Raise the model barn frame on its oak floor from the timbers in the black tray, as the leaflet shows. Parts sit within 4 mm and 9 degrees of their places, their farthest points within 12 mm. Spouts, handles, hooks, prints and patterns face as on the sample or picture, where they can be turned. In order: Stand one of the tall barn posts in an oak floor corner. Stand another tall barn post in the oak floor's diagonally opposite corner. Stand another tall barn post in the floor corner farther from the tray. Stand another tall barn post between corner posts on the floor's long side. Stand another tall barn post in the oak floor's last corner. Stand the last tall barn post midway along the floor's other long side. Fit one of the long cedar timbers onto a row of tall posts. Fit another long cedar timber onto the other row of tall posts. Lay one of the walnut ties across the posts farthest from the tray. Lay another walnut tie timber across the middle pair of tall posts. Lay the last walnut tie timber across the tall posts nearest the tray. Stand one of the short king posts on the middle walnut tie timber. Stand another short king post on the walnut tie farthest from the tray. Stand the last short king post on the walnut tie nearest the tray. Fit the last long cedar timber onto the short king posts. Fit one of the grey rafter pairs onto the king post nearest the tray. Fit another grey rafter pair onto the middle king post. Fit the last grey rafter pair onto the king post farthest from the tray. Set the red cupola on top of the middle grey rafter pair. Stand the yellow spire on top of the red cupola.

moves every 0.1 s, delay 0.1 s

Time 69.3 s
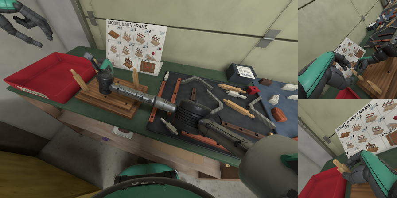C552 R429575363417527548549496587015t515538625i523568628m505568629r490540566l479539559e533572285 L409536337528594519423534446026t515474625i524432625m506432626r490460566l479461560e375538245

R500506500e502495504
R500506500498500499500e501495503
R500507501e501496502
hold
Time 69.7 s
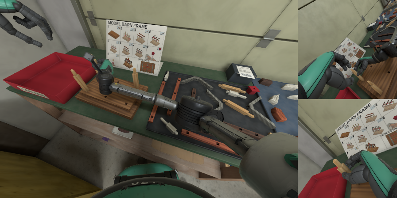C551 R429575363417527548549497587015t516538625i523568628m505568629r490540566l479539559e534570287 L409535337528594519423534446026t515474625i524432625m506432626r490460566l479461560e375539245

hold
hold
R500503500500500500500t496501499i499493498m500491497
R500500499t499500500i500497500m500497500e502497503
Rt501500500i500501500m500501500e502496504
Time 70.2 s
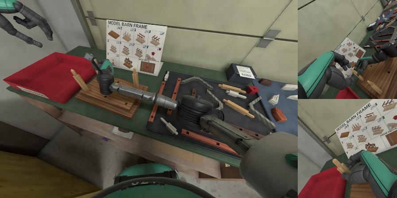C552 R429576363417527548549496587016t515536625i523567628m505567629r490540566l479539559e534569288 L409536337528594519423534446026t515474625i524432625m506432626r490460566l479461560e375538245

R500499500t501501499i500503500m500503500
R500496501500499500500i500503500m500503500
R501492502499497501500t500499500i499503500m500503500e505492505
R500488504499495501500t500494499i500504499m500504499e506493505
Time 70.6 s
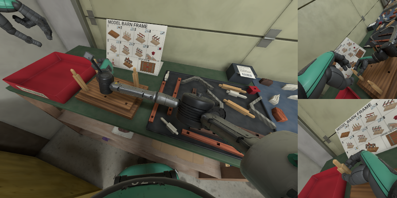C552 R429574363416527548549497587020t515535625i523569628m505570629r490540566l479539559e535568289 L409535337528594519423534446026t515474625i524432625m506432626r490460566l479461560e375538245

R500485505499494501500t500487499i500505498m501506497
R500485504499494501500t500488498i501500498m501501497
R500484504499494501500t500494500i501497499m501497498
R500486504499495500500t499500500m501495499
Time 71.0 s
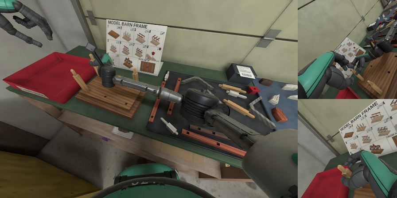C552 R429569364412527540541499591035t515523624i523572626m506574626r490540566l479539559e538565291 L409536337528594519423534446026t515474625i524432625m506432626r490460566l479461560e375538245

R500490503500496500500t500502501
R500494501t500502500i500499500m500498500
hold
Rm500499500
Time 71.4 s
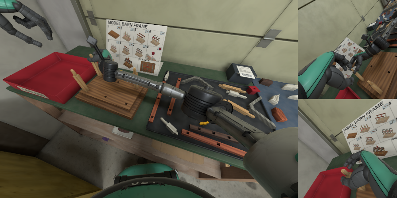C552 R429565365411527536537499593029t515525624i523569626m506569626r490540566l479539559e539563292 L409536337528594519423534446026t515474625i524432625m506432626r490460566l479461560e375538245

hold
Rt501507500i498493500m498493500
Rt501511500i499495500m497494501
Rt501512500i499494500m498494500
Ri499494500m500493499
Rt500510499
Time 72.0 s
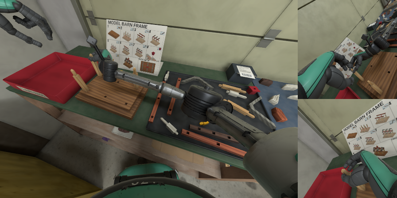C552 R429565365411527536537499593014t516534625i522564626m504563626r490540566l479539559e539563292 L409536337528594519423534446026t515474625i524432625m506432626r490460566l479461560e375538245

Rt500514498i499494500m500492499
Rt500517496i500494500m500492499
Rt500518494i500493499m500491498
Rt499513495i500491497
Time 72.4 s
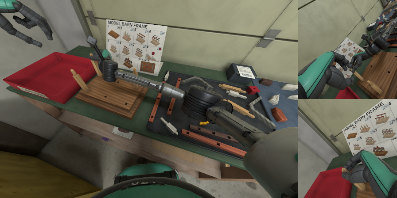C552 R429565365411527536537499593008t516538626i521559627m504562628r490540566l479539559e539563292 L409536337528594519423534446026t515474625i524432625m506432626r490460566l479461560e375538245

R500501500t497508497i499489497
Rt496505497
hold
hold
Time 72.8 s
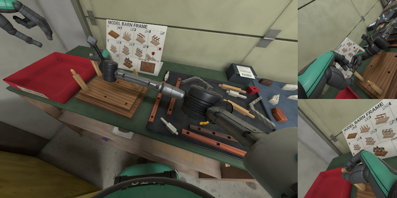C552 R429565365411527536537499593008t515536626i521556627m504560628r490540566l479539559e539563292 L409536337528594519423534446026t515474625i524432625m506432626r490460566l479461560e375538245

R500502500499499500500t498509497
R499503500499498500500t499514496m500495498
R499505501t500519494
R500507501t500524492
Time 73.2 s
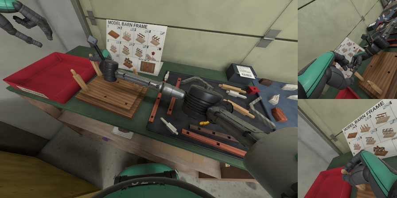C552 R429565365410526535536500593008t514534625i521554626m504559627r490540566l479539559e539563292 L409536337528594519423534446026t515474625i524432625m506432626r490460566l479461560e375538245

R500509501t500525491
R500511501t500525491
R500513501499500499500
R500509501
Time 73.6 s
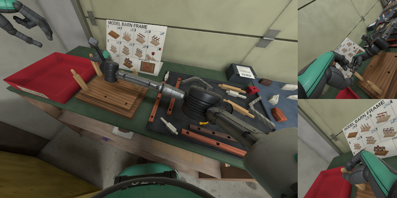C552 R429567366410526535536500593007t514538625i521557627m504563628r490540566l479539559e539564292 L409535337528594519423534446026t515474625i524432625m506432626r490460566l479461560e375538245

R500510501
R500510500t493501499
R500513500t492500498e501501500
R500514501t490500498e501501500
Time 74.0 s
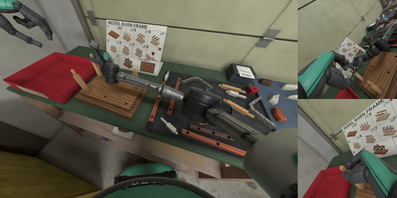C551 R429568366410526534535499593007t517539625i521559627m503564629r490540566l479539559e539565292 L409535337528594519423534446026t515474625i524432625m506432626r490460566l479461560e375538245

R501514503t487506497
R501514503t486513495i500496499
R501516503t487519494
R501517503
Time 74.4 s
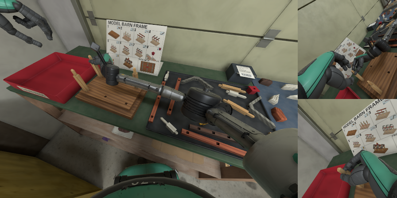C551 R428570365410526534535499594009t519532626i521553626m504559627r490540566l479539559e539565292 L409535337528594519423534446026t515474625i524432625m506432626r490460566l479461560e375538245

R502517503
R502517503t486510496
R501517503t484513495
R501516503t483516493
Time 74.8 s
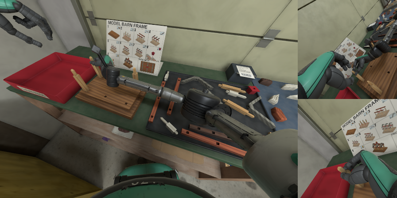C551 R428572365410525534535499594008t520535625i522555627m504561628r490540566l479539559e539566291 L409535337528594519423534446026t515474625i524432625m506432626r490460566l479461560e375539246

R501516503t484519492
R501516504t485522491
R499502503499500499500t485524490
R500502503
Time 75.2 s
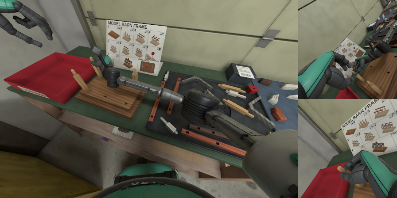C551 R428572365409525534535499594008t520536625i522556627m504562628r490540566l479539559e539566291 L409535337528594519423534446026t515474625i524432625m506432626r490460566l479461560e374539246

R500503503
hold
hold
hold
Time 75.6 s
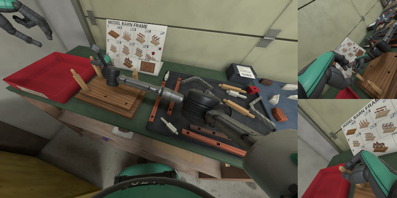C552 R428571365409525534535500594008t517538625i522558627m503563629r490540566l479539559e539566291 L409535337528594519423534446026t515474625i524432625m506432626r490460566l479461560e375538245

R501505503499501498500t494501499i500495499m501494498
Rt499500500i500499500m500499500
Rt500499500i500501500m500501500
R501505502500500499500t499500500i499502500m499502500
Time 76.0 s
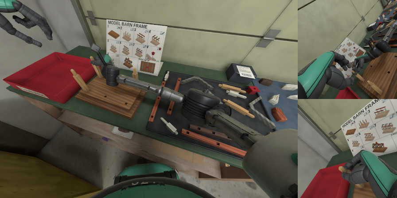C552 R428572365410526534536500593009t518536625i522558628m503563629r490540566l479539559e539566291 L409535337528594519423534446026t515474625i524432625m506432626r490460566l479461560e375538245

Rt497499500i499506501m499503500
Rt496499500i499502500m499503500
Rt495494499i500511499m501505499
Rt493488498i501512496m502506497
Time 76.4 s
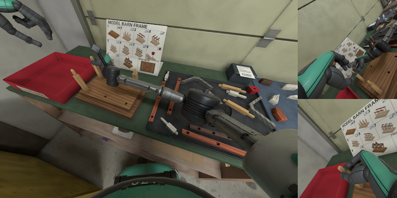C552 R429572365410527534535500594013t521535625i521560628m502566629r490540566l479539559e539566291 L409535337528594519423534446026t515474625i524432625m506432626r490460566l479461560e375538245

Rt492488498i502513495m503503497
Rt495492498i502505498m503499498
Rt500499500i502499501m502497499
Rt502502501
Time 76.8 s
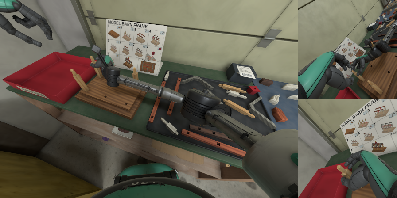C552 R429573365410527534536500593033t513523623i523572624m505570626r490540566l479539559e539566291 L409535337528594519423534446026t515474625i524432625m506432626r490460566l479461560e375538245

Rt502503501i501497501
Ri500498500
hold
Rt500501500
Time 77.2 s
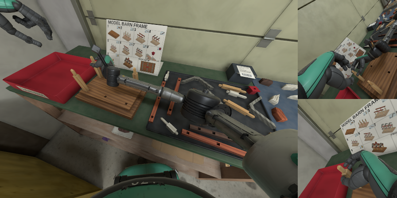C552 R429573365410527534536500593027t515526624i524567625m506568625r490540566l479539559e539566291 L409535337528594519423534446026t515474625i524432625m506432626r490460566l479461560e375538245

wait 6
R502499499
R508497497
R514494495
R516488494
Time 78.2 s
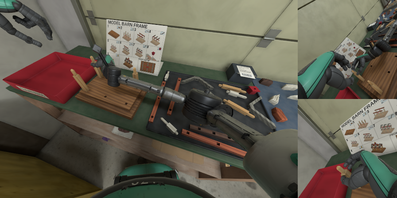C552 R431572365410527534536500593027t515526624i524567625m506568625r490540566l479539559e541566291 L409535337528594519423534446026t515474625i524432625m506432626r490460566l479461560e375538245

R513481495e515493505
R504474498e507487507
R505472500499500499500e505485508
R520478500496502497500e517488507
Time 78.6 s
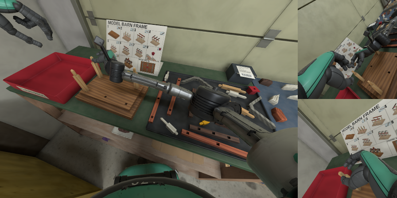C552 R434564363410527534536500593027t515526624i524567625m506568625r490540566l479539559e546564293 L409536337528594519423534446026t515474625i524432625m506432626r490460566l479461560e375538245

R540483499494504495500e533490506
R553490497492504494500e542491504
R558495497491504493500e545491500
R559499497491505493500e545491497
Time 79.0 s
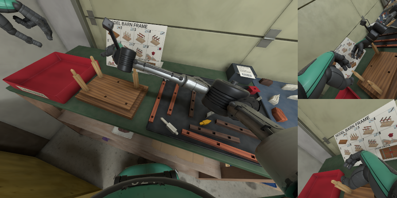C552 R451558362414536536541506591027t515526624i524567625m506568625r490540566l479539559e557560295 L409535337528594519423534446026t515474625i524432625m506432626r490460566l479461560e375538245

R559500497491505493500e544491494
R559503496490505493500e543491492
R559503497490505493500e542490489
R560505497490505493500e540490487
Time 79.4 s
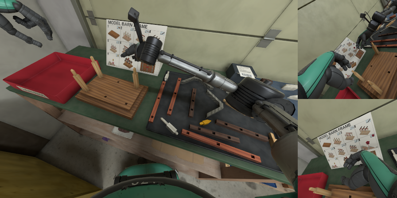C552 R475559361421549536548513587027t515526624i524567625m506568625r490540566l479539559e575556293 L409536337528594519423534446026t515474625i524432625m506432626r490460566l479461560e375538245

R560506497491505493500e539490484
R559507497491504492500e537490482
R559507497491504492500e535489480
R559508497492503492500e534489478
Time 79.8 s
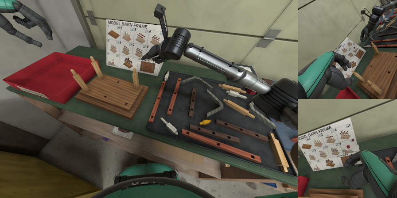C552 R500562359429561534555518581027t515526624i524567625m506568625r490540566l479539559e591552287 L409536337528594519423534446026t515474625i524432625m506432626r490460566l479461560e375539245

R559508497493503492500e534488476
R559509498493502492500
R558508498494501492500
R558509498495500492500
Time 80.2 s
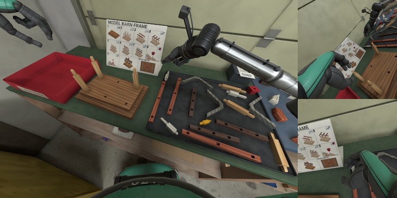C552 R524566358437571530560520577027t515526624i524567625m506568625r490540566l479539559e605547277 L409536337528594519423534446026t515474625i524432625m506432626r490460566l479461560e375538245

R557510497496499492500
R557511497496498492500
R557512497497497491500
R558513497498497491500
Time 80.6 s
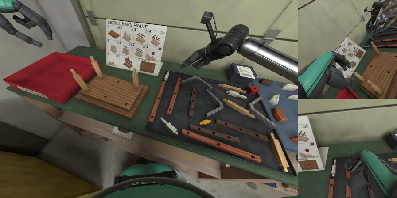C552 R548570357445580525561518577027t515526624i524567625m506568625r490540566l479539559e615543265 L409535337528594519423534446026t515474625i524432625m506432626r490460566l479461560e375538245

R557513497498496491500
R557513497499495491500
R557513498499495491500
R557515497499495491500
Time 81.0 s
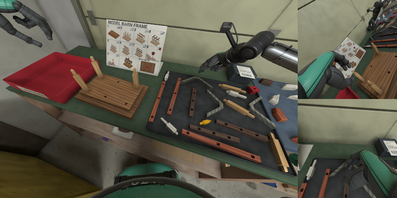C552 R572576355454587520558512581027t515526624i524567625m506568625r490540566l479539559e622538253 L409536337528594519423534446026t515474625i524432625m506432626r490460566l479461560e375538245

R556515497500494491500
R556516497500494491500
R555517497500494491500
R555518497499495491500
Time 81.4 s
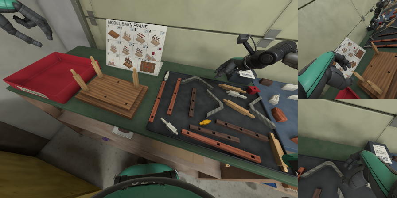C552 R595582354464592516552505585027t515526624i524567625m506568625r490540566l479539559e625534244 L409536337528594519423534446026t515474625i524432625m506432626r490460566l479461560e375538245

R555519497499495491500
R555520497500495491500
R550520497500495492500
R540517497500496493500
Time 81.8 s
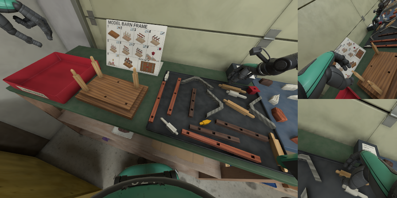C552 R618591352475596513546500589027t515526624i524567625m506568625r490540566l479539559e625532240 L409536337528594519423534446026t515474625i524432625m506432626r490460566l479461560e375538245

R526512498500497495500
R512506499
hold
hold
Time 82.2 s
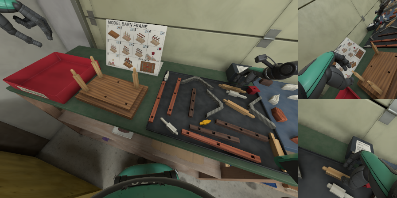C552 R627595352479597512543498590026t515526624i524567625m506567625r490540566l479539559e625533240 L409536337528594519423534446026t515474625i524432625m506432626r490460566l479461560e375538245

R500500500
R500501500t500498500i500502500m500502500
R499505498499500501500m500503500
R498510497499500502500
R498513497m500503501
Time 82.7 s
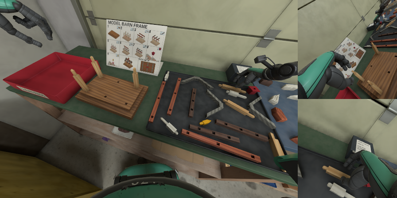C552 R627596351479597512543499590029t515525624i524569625m506568625r490540566l479539559e625533241 L409536337528594519423534446026t515474625i524432625m506432626r490460566l479461560e375538245

R499515498
R499518500499500502500
R500513501m500500499
R500508500m500499499
